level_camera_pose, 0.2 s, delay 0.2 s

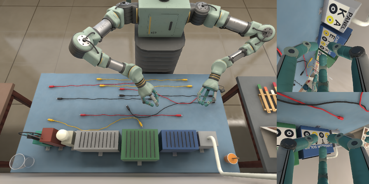R 106 875 350, 54 71 -45, 84 -51 20, 23, tips 0 -20 146, 17 10 146, -17 10 146. L 399 892 359, -38 46 -80, 60 -54 -59, 23, tips 0 20 147, 17 -10 147, -17 -10 147. Base. Camera 1007, 1 90 44, 100 -1 0
R526719337554571455584449520023t500500500i500500500m500500500 L600723340462546420560446441023t500500500i500500500m500500500 B500500500

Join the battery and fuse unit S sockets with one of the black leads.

R517725338539580454592464516023i500500501m500500501 Lt500499499i500499500m500499500
